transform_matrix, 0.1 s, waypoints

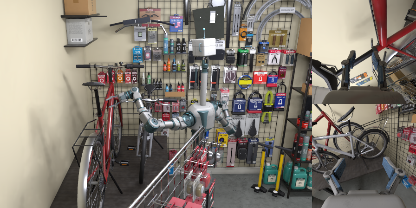R 267 -514 1280, 87 49 -7, 45 -85 -27, 96. L 428 654 1570, 48 82 -30, -41 -9 -91, 47. Base. Camera -1154 2067 2274, 59 -74 -32, -78 -62 0
right matrix: 0.190 0.454 0.871 0.267 -0.199 -0.851 0.487 -0.514 0.961 -0.265 -0.071 1.280; gripper: 0.096
left matrix: 0.770 -0.415 0.484 0.428 -0.563 -0.086 0.822 0.654 -0.299 -0.906 -0.299 1.570; gripper: 0.047
base: 0.000 0.000 0.000

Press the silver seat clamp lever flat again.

right matrix: 0.189 0.454 0.871 0.267 -0.199 -0.850 0.487 -0.513 0.962 -0.266 -0.070 1.280
left matrix: 0.796 -0.350 0.494 0.407 -0.521 0.020 0.853 0.617 -0.308 -0.937 -0.167 1.604; gripper: 0.090
